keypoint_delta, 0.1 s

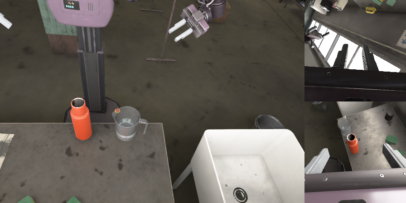R -390 403 523, 73 68 -10, -14 1 -99, 110. L 152 430 695, -76 35 -55, 65 40 -64, 28. Camera 944, 12 76 64, 99 -15 0

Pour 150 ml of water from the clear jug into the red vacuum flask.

R500500500500500501500500501 L497529500498493498500481491
